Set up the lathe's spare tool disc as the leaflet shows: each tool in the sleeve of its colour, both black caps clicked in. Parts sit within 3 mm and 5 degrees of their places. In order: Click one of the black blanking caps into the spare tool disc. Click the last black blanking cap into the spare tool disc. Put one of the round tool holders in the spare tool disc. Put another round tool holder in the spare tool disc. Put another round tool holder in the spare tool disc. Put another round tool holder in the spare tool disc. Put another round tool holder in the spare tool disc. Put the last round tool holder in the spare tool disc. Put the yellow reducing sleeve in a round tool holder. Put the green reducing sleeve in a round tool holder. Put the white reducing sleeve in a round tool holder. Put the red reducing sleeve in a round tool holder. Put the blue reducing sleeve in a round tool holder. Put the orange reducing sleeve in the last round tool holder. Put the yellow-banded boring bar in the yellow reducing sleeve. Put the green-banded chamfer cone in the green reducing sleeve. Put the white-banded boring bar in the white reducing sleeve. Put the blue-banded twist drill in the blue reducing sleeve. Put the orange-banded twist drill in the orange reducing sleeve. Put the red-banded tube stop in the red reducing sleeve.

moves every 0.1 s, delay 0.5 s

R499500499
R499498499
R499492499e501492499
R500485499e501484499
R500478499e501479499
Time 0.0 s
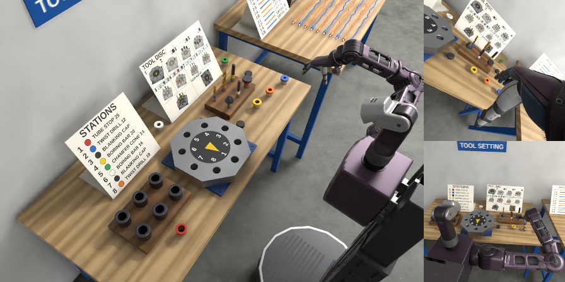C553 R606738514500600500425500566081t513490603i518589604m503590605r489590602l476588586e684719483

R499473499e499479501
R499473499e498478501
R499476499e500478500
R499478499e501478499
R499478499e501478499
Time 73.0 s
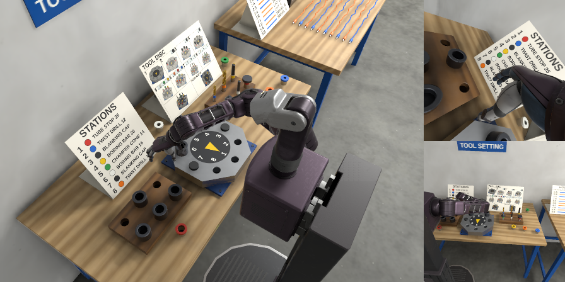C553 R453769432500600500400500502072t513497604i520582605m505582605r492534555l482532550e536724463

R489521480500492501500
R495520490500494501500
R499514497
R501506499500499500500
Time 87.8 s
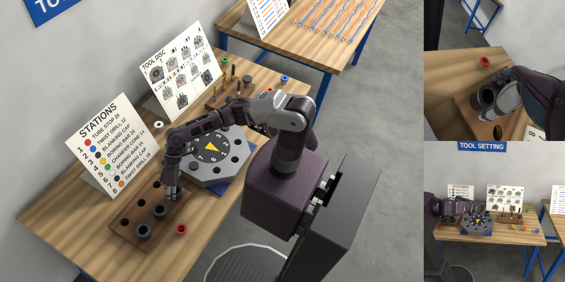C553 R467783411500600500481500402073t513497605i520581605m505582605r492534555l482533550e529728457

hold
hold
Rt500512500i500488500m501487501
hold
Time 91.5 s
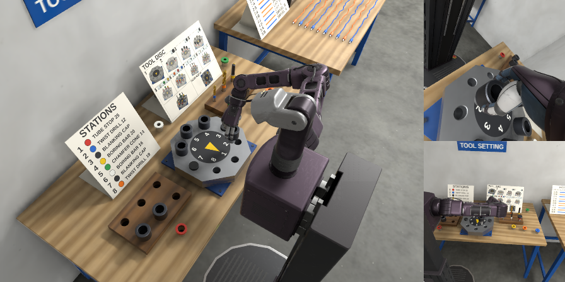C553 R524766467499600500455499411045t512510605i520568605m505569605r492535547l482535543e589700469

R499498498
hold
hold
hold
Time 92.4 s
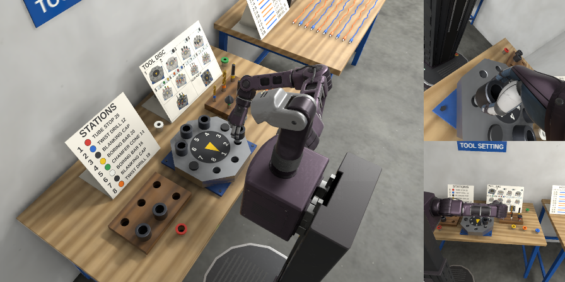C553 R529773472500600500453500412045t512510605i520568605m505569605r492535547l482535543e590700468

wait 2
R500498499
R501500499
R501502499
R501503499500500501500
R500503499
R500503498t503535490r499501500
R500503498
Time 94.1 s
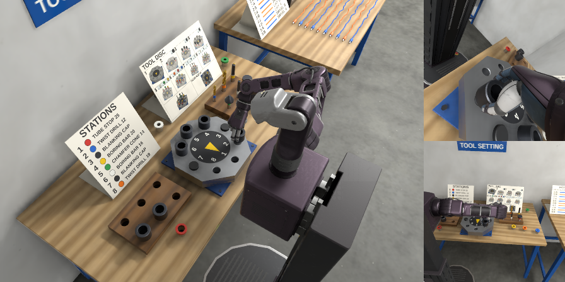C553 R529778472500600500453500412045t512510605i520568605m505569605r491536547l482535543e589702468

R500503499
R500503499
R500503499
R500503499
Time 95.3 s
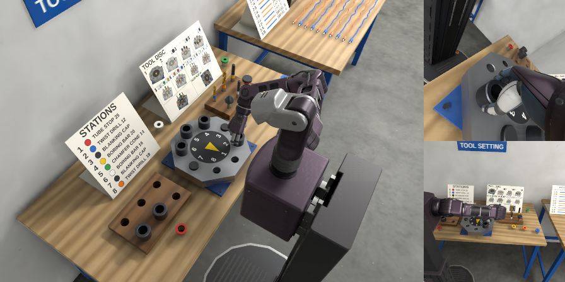C553 R529784471499600500453500412045t512510605i520568605m505569605r491536547l482535543e587706468

hold
hold
R500499499t502526494i499487498m500487497
R500497499t500508500i500496500m500496500
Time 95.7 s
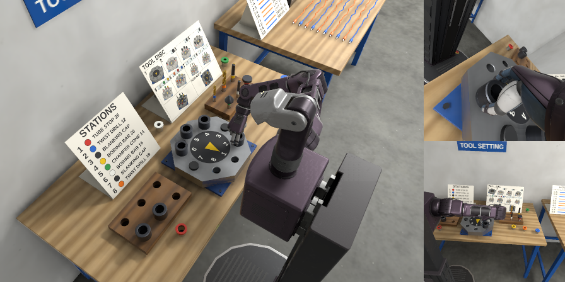C553 R529784471500600500453500412045t512510605i520568605m505569605r491536547l482535543e587706468

R500492499t500499500i500501500m500501500
R500486499t500497500i500503500m500503500
R500475499t500494499i499505500m500505499
R498468496t500483498i499514500m500516499r500499504l500500502
R491471489500499500500t500487499m500512500r500499503l500499503
R482479480500498499500t500493500i500506500m500506500r500498506l501498505
R472487470499496499500t500501501m500499500l500499503
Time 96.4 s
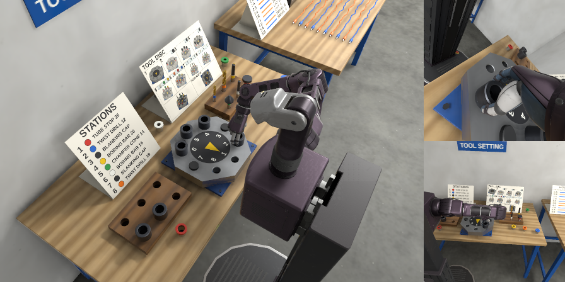C553 R529783471500600500453500412049t512509605i521570605m505570606r491536547l482535543e588705468

R464493462499496500500r500499504
R461498458500496500500l500500501
R460499456500496500500l500500501
R460499455500496500500r500500501l500500501e465519504
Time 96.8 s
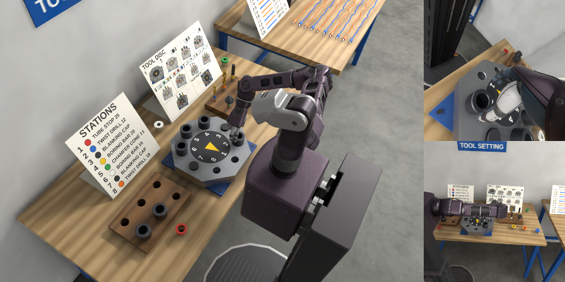C553 R527771469500600501454500411076t512495604i520583605m505584605r491535550l482534545e591700468

R460499455500496501500l500500501e461520502
R460499456500495501500e458519500
R460500456499495501500e455519498
R460499456500496500500
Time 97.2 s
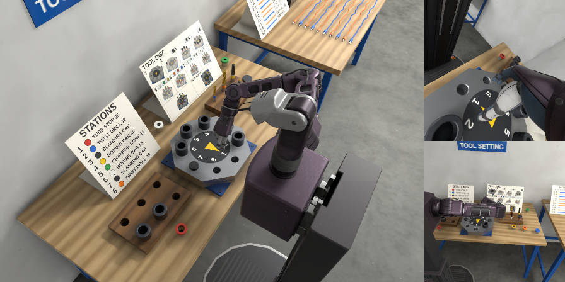C553 R513769454500600500459500409073t512497605i520582606m505582605r491534555l482534548e584705470

R461500456500496500500
R461499456500496500500
R461499457500496501500
R461499456500496501500
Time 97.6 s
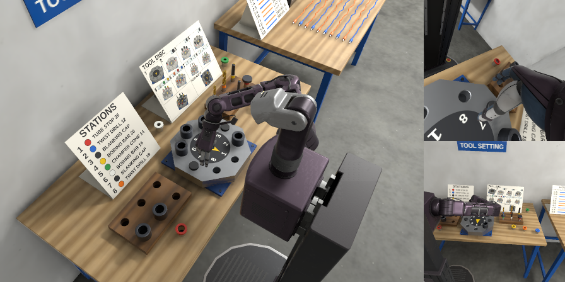C553 R496769436500600500465500406073t512497605i520582606m505582605r491533555l481533549e568714471

R461500456500496501500
R461502456500496501500
R463505458500496501500
R468511463500496500500
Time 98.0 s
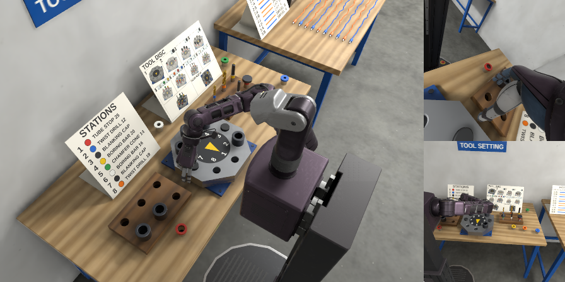C553 R480769418501600500470500404073t512497605i520582606m505582605r491533555l481533549e547721467

R474518471500497500500e471506472
R484522482500498501500e484507480
R493521492
R499515497500499501500
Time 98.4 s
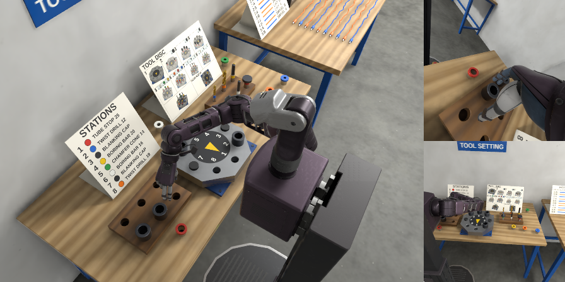C553 R463769401500600500476500403073t512497605i520582606m505582605r491534555l481533549e526725458

hold
R500501499
hold
hold
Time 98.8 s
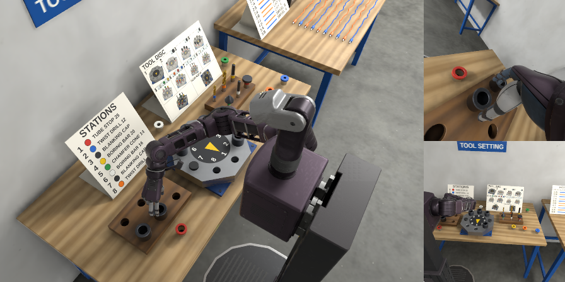C553 R454777391501600500480500402073t512497605i520582606m505582605r491534555l481533549e513728446

R501500499
hold
R500503499
R500508499
R500514499
R500519499
R500521499
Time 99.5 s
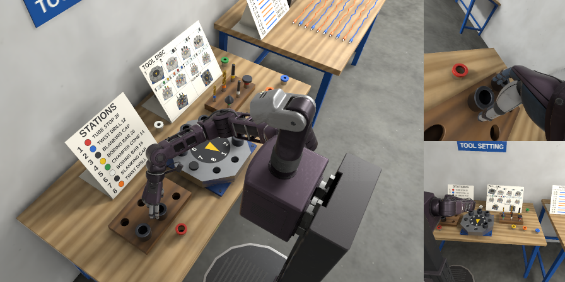C553 R454779391500600500481500402073t512497605i520582606m505582605r491534555l481533549e513730445

R501517499
R500510499
R500504499
hold
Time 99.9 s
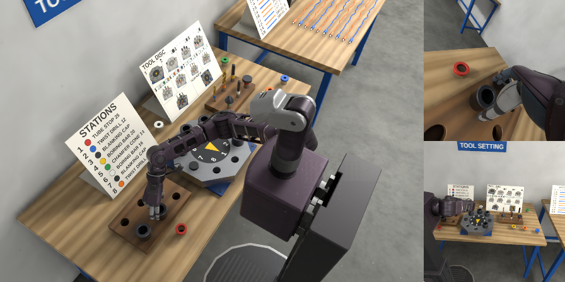C553 R454782391500600500481500402073t512497605i520582606m505582605r491534555l481533549e514731444

hold
hold
hold
hold
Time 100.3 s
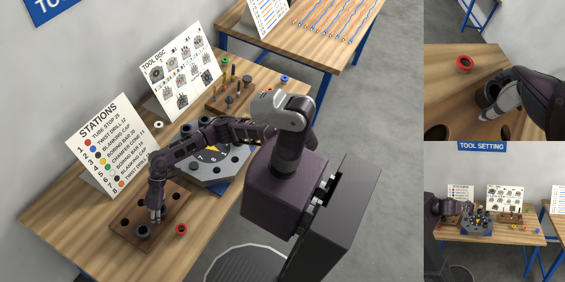C553 R454789391500600500481500402073t512497605i520582606m505582605r491534555l481533549e514734441

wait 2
R501500499t500510500i500489500m500488500l501499501
hold
Rt500509500i500490500m500488500
R500500499t500508500i500491500m500488500
Rt500509500i500489500m500495500
Rt500500499i500502500m500499500
Rt501511499i499498499m500494498r500500499l500500499
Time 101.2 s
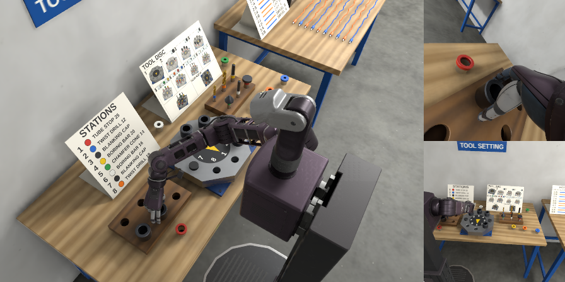C553 R454790391500600500481500402068t512499605i520579606m505580606r491533555l482533549e514734441

Rt502524496i499490498m500487496r500500497l500500498
Rt502533492i499483497m500482494l501500498
Rm500482495l501500498
R500495499t502534491i498481497m500479494r500500498l501501498
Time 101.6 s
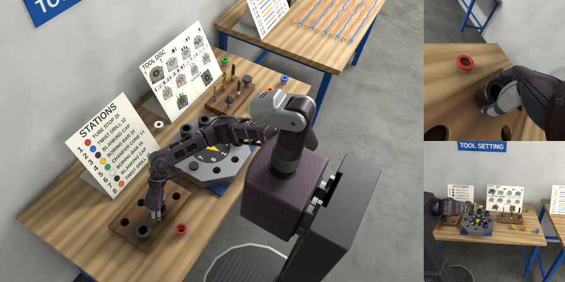C553 R454790390500600500481500402048t512507605i520568606m505568606r491533556l482533550e514734441

R500487499r500500498
R500477499r500500498l500500498
R500469499t502535490r500500498l500500498
R502463500
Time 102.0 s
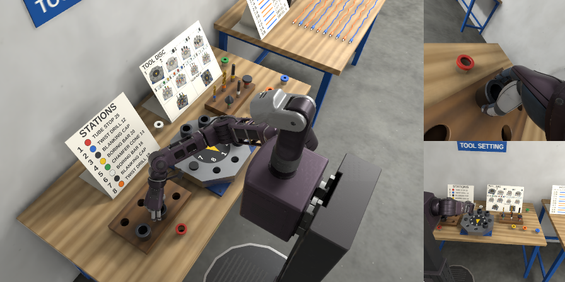C553 R454790391500600500481500402046t513510605i520569605m505568605r491533553l482533548e514734441

R505462503i498483497m499480494r500501498l500500498
R513465509e507483520
R523469517e517484526
R533475526t503535490r500501498l500501499e529487530
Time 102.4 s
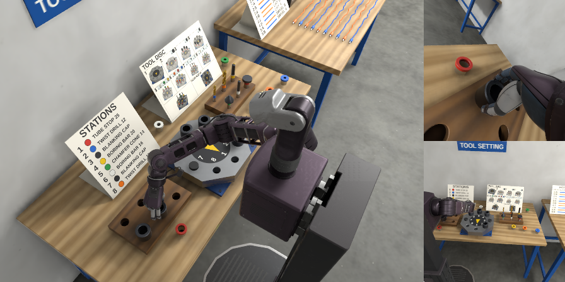C553 R454786391500600500481500402045t513509605i520567605m506567605r492533551l483533546e514733443

R540483532e539491531
R544490535e545492530
R545495535e549492527
R545497535e551490523
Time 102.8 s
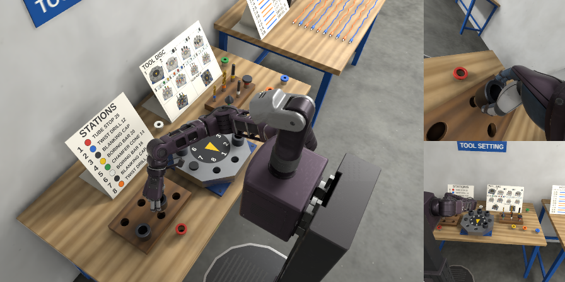C553 R456772393500600500481500402045t512509605i520567605m505568605r492534549l482533544e515727449

R545499536e553489519
R545499536e553487515
R546499537e555484512
R546498536e554480509
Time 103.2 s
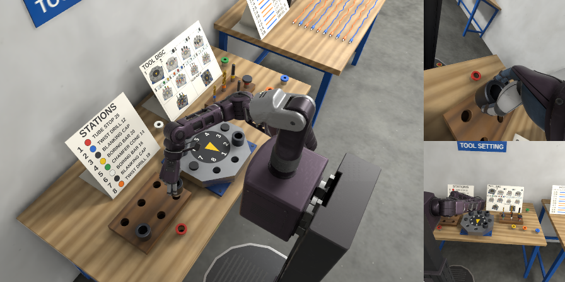C553 R471765405499600500481500402045t513509605i520567605m505568605r492535547l482534543e530723461

R546498536e552478505
R545498536e550477501
R545499536e547474498
R541502533
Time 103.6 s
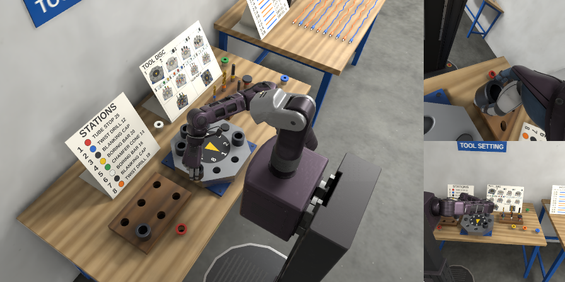C553 R489765420499600500481500402045t513509605i520567605m505567605r492535547l482534543e552718469

R536507529
R527512521
R515515511
R506513504
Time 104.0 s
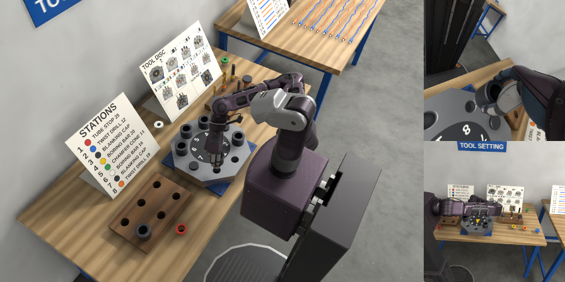C553 R508765435499600500481499402045t513509605i520567605m505567605r492535547l482534543e574710471

R501507501
R500502499
hold
hold
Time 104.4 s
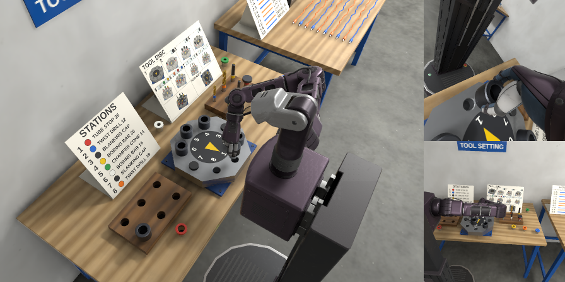C553 R523769448499600500481499402045t513509605i520567605m505567606r492535547l482534543e587703469

hold
R499498499
R499500498
R500503498
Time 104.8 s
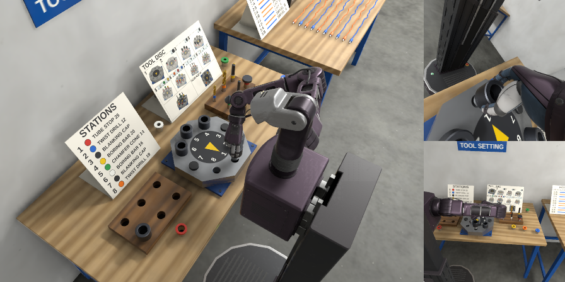C553 R525773449500600500481500402045t513509605i520567605m505567605r492535547l482534543e587704469

R500504498
R500503499
R500503499
R501504499
R501504498
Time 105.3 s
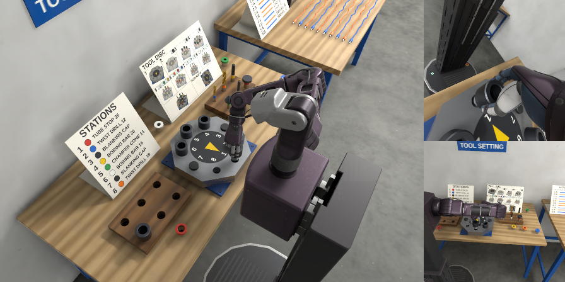C553 R525774449500600500481500402045t513509605i520567605m505567605r492535547l482534543e586704469

R500503498
R500503499
R500503499
R500503499
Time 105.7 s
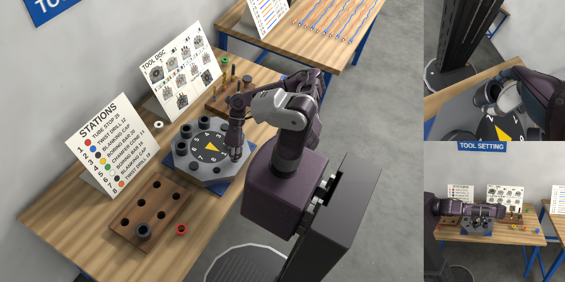C553 R525776449500600500481500402045t513509605i520567605m505567606r492535547l482534543e586705469

R500504499
R500504499
R500503499
R500503499
